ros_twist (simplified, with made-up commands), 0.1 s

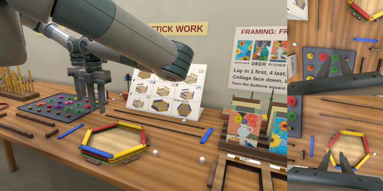R 353 10 131, 0 -1 -100, 41 -91 1, 36. L 394 295 110, 0 0 -100, -80 -61 0, 36. Base. Camera 50 -682 440, 59 74 -32, 78 -62 -1

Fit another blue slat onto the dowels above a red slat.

right_twist: {linear: {x: -0.146, y: 0.222, z: -0.078}, angular: {x: 0.00, y: 0.00, z: 0.00}}
right_gripper: {position: 0.036}
left_twist: {linear: {x: 0.081, y: 0.274, z: 0.011}, angular: {x: -0.04, y: 0.05, z: 0.17}}
left_gripper: {position: 0.036}
cmd_vel: {linear: {x: 0.000, y: 0.000}, angular: {z: 0.00}}
